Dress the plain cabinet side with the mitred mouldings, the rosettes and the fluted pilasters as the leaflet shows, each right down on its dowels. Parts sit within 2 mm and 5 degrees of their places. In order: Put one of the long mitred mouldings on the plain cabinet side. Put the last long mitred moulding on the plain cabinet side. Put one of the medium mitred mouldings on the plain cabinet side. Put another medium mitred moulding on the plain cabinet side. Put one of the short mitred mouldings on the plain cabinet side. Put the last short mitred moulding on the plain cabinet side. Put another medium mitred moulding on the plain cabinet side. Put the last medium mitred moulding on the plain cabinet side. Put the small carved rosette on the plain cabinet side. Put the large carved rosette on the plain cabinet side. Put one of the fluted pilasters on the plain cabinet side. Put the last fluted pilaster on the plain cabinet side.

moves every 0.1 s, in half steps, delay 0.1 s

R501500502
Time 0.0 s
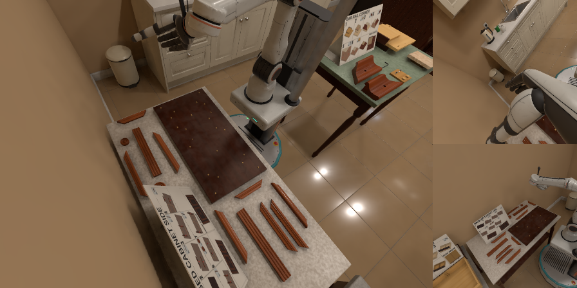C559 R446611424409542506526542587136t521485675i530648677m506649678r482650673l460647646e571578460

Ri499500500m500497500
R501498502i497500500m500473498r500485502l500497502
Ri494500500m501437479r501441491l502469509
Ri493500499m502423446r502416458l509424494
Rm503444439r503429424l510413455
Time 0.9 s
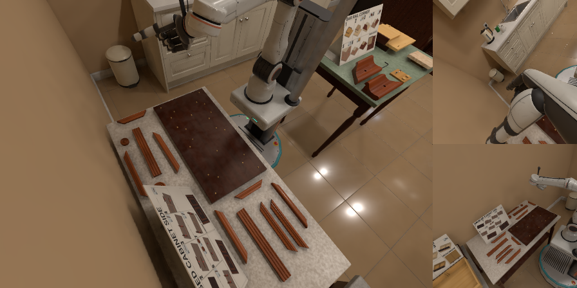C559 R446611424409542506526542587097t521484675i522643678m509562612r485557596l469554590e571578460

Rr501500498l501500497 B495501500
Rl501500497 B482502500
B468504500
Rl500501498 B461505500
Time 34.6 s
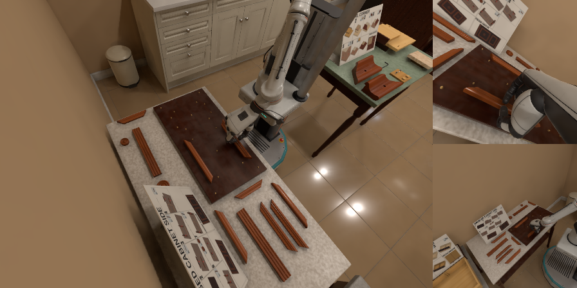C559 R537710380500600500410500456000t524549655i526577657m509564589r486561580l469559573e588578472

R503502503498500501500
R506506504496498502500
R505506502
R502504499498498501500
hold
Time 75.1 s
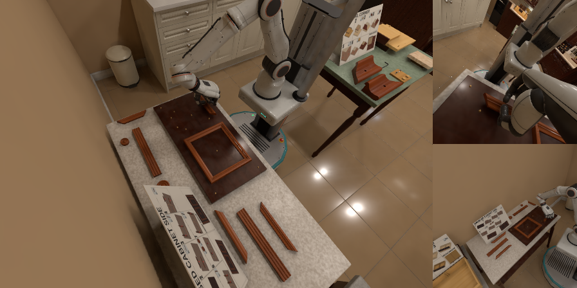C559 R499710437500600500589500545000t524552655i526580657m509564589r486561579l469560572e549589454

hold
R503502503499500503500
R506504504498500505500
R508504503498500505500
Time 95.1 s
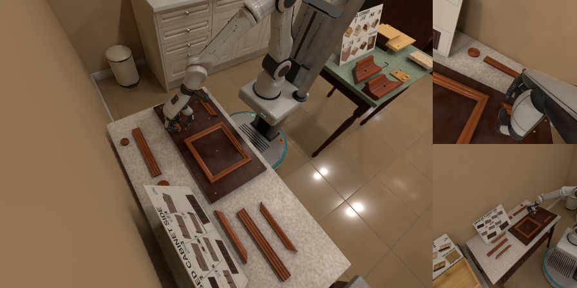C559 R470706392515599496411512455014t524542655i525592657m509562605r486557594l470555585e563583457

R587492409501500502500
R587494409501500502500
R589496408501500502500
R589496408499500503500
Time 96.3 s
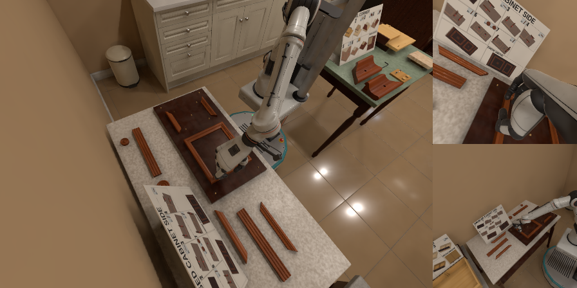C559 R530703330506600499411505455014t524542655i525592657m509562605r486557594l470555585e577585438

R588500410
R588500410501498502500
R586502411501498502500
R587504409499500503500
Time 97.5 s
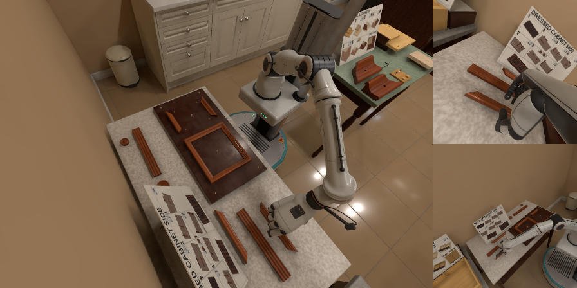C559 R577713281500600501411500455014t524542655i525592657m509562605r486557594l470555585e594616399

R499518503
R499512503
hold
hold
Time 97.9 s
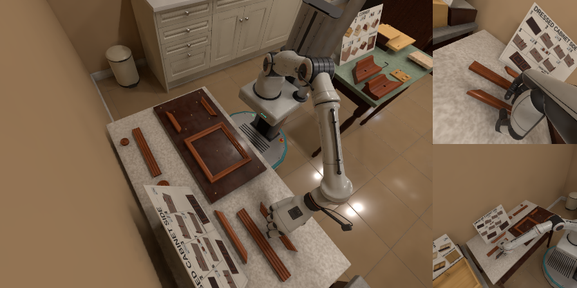C559 R577717281499600500411500455014t524542655i525592657m509562605r486557594l470555585e595617398

hold
R499498503
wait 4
R500496504
hold
R499498503
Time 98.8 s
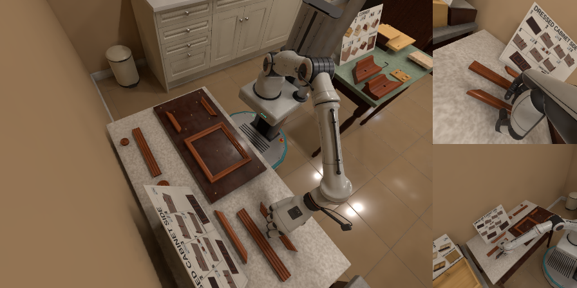C559 R577717281500600500411500455014t524542655i525592657m509562605r486557594l470555585e595617398

hold
Rt500503500i500497500
R501504497t500505500i500495500
R504510494499500498500i500495500
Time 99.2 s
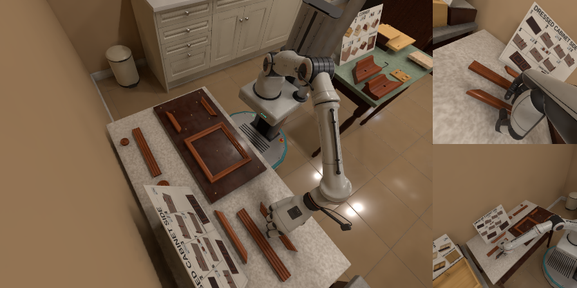C559 R577717281500600500411500455013t524542655i525591657m509562605r486557594l470555585e595617398

R504514494t500503500i500494500
R501510497t500502500i501494500
R500504500500498500500t500502500i501494500
Rt500503500i501495500
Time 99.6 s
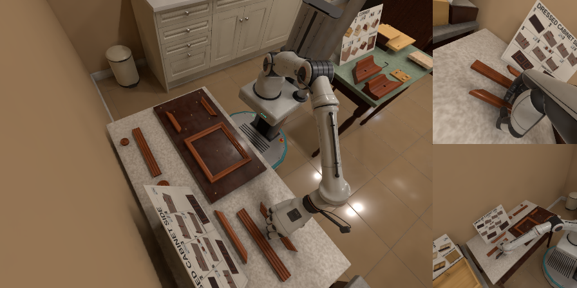C559 R577720279500600500411500455005t524547655i525584657m509562605r486557594l470555585e595620396

Rt500498500i500495500
R502502504i500495500
Ri500495500
Ri501495500
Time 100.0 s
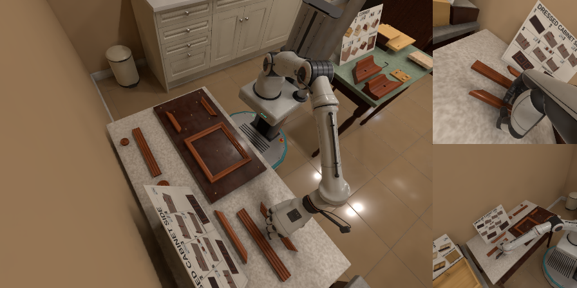C559 R577719279500600500411500454003t524546655i526579657m509562605r486557594l470555585e595620396

Rt501505499i501498499r500500499l500500499
Rt501507498i501498498m500500497r500500497l500501497
Rt501508498i500498498m500500496r500500496
Rt501507498i500497499m500500495r500500496l501501496
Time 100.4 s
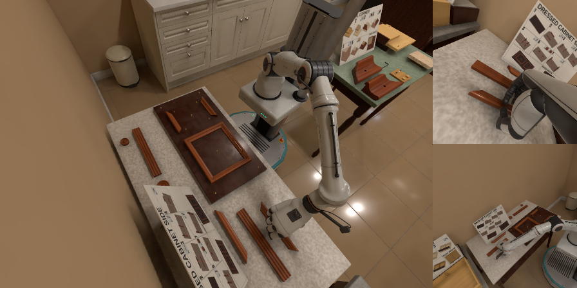C559 R577720279500600500411500454000t524547655i527576656m509562604r486557593l469556583e595620396

Rt501507498m500500495r500500496l501501496
Ri500496498m500500496r500500496
R498500505t501508497i501495498m500500496r500501496l500501497
R498494505m500500496r500501496l500501497
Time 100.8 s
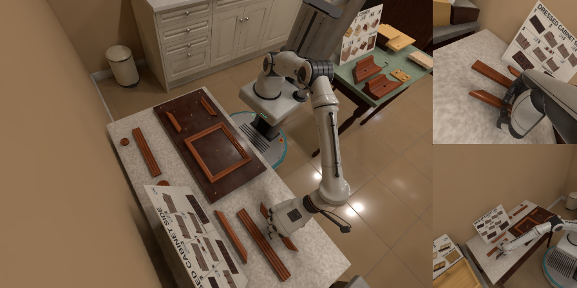C559 R577719279500600500411500454000t524548655i526576656m509562598r486557587l470557578e595620396

R498486505t501509496i501494497m500501496l500501497
R498470505500502500500t501510496i501492496m500501497r500501497
R494456511500504500500t502511496m500501497r500501497l500501498
R479450533500512500500
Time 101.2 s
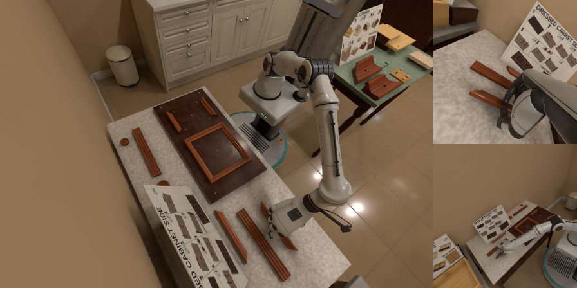C559 R577718280500600500411500454000t524548655i526576656m509562594r486558584l469558575e594618397

R462452558500520500500t502511495i502491495m500501497r499502498l500501498
R442460583500528500500
R428470602502536499500
R425480610502540499500r500501498
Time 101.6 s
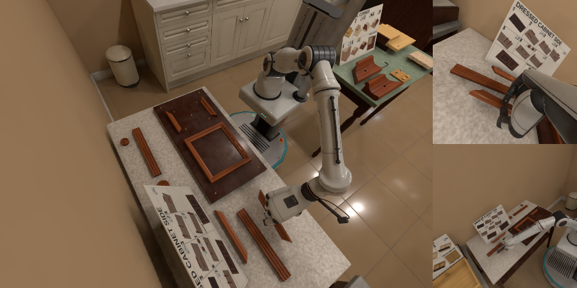C559 R569707291500600499405500467000t524549656i527576657m510564590r485560581l469559573e592608405

R423484611503540501500
R423488611503540501500
R422492612504540500500
R422494612504542500500
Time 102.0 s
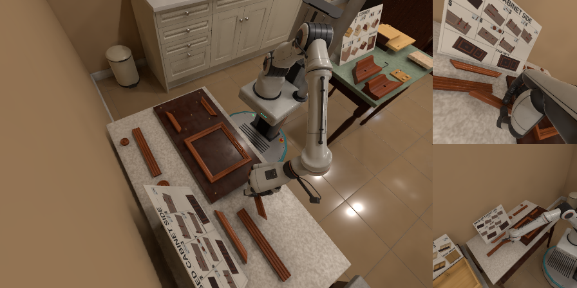C559 R553704314501600498400501496000t524549656i527576657m510564590r486561579l469559572e587597416

R422494612505542502500
R422496614503540503500
R422496614503540501500
R422496614504540500500
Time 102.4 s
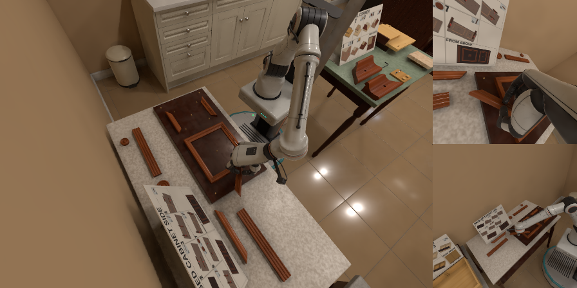C559 R536703337501600498403501526000t524549656i527576657m510564590r486561579l469559572e581591425

R423498611504540500500
R423498611503542501500
R423498611503542501500
R422498614503542501500
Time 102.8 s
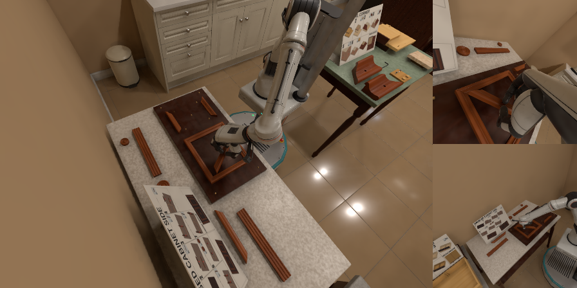C559 R519703360501600498415502553000t524549656i527576657m510564590r486561579l469559572e576587434

R422500612503540501500
R420500613505540502500
R423502611505540502500
R433502598503536501500
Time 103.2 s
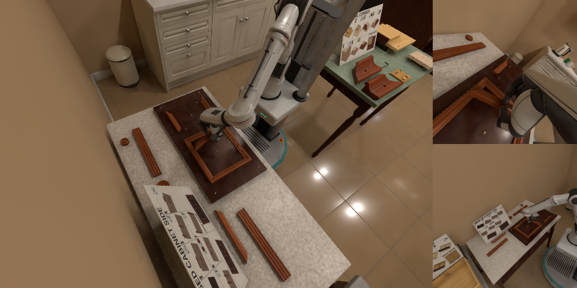C559 R504703381501600498432502573000t524549656i527576657m510564590r486561579l469559572e570585440

R443502581503530501500
R457506562503522503500
R472512540503516503500
R485516522
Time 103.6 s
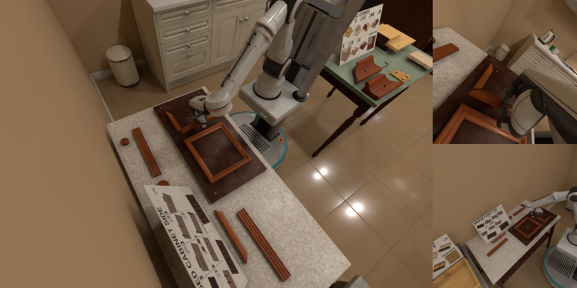C559 R489704401501600498453502588000t524549656i527576657m510564590r486561579l469559572e565585443

R495516509
R502512504
R503508501
hold
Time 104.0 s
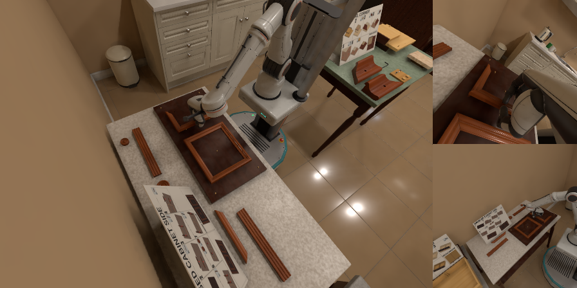C559 R487707404500600500456500590000t524549656i527576657m510564590r486561579l469559572e563587442

hold
hold
R499504503
R500512504499498503500
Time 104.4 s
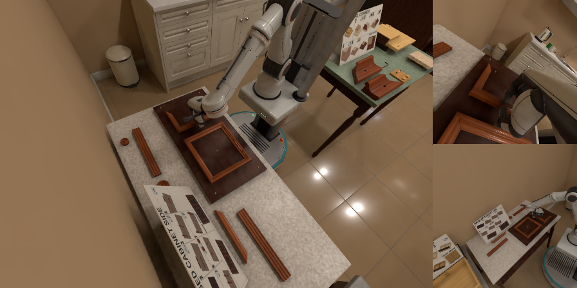C559 R487708404500600500456500590000t524549656i527576657m510564590r486561579l469559572e562587442

R502516504
R502514504501496502500
R500510504501498502500
R500506504
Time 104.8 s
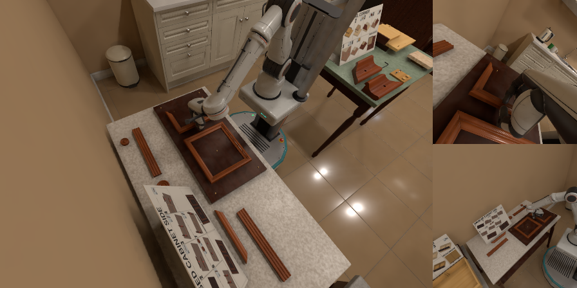C559 R487712404498600500454499589000t524549656i527576657m510564590r486561579l469559572e562587441

hold
R501500502
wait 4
R502500504
R502502504498498501500
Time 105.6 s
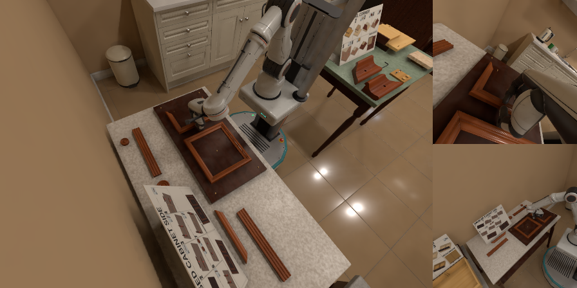C559 R487712404498600500455499589000t524549656i527576657m510564590r486561579l469559572e562587441

R500504504
R498504505500500500500
R498504505
R500504504
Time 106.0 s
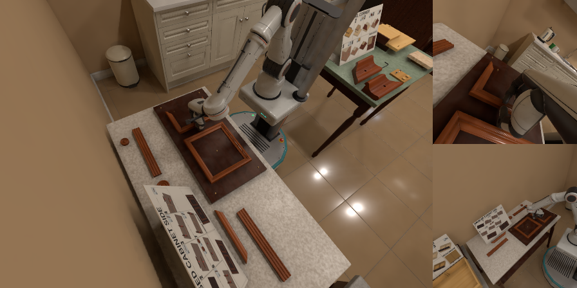C559 R487713405498600499454500589000t524549656i527576657m510564590r486561579l469559572e562587441

R503504501
R502504499
R500504500
R501504502
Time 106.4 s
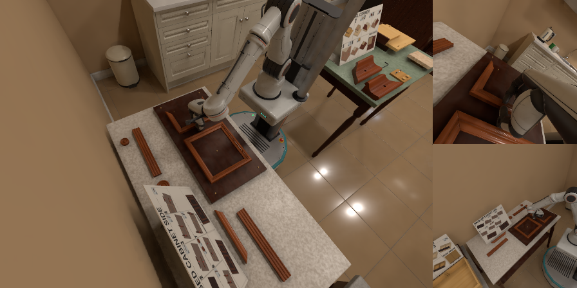C559 R487714405498600500454499589000t524549656i527576657m510564590r486561579l469559572e561588440

hold
hold
R501498502
hold
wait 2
